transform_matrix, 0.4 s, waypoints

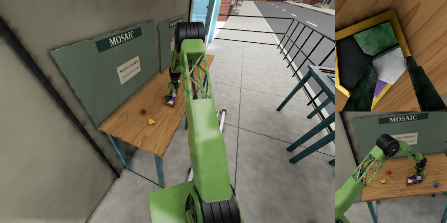R 952 -119 891, 0 0 -100, 31 -95 0, 46. Base. Head -14 44. Camera 20 175 1610, 70 -17 -70, -24 -97 0
matrix: 0.952 0.306 -0.003 0.952 0.306 -0.952 0.004 -0.119 -0.002 -0.004 -1.000 0.891; gripper: 0.046
base: 0.000 0.000 0.000
head: -0.243 0.769

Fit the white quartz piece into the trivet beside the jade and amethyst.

matrix: 0.949 0.314 0.006 0.952 0.314 -0.949 0.002 -0.119 0.006 0.000 -1.000 0.883; gripper: 0.042
head: -0.244 0.769
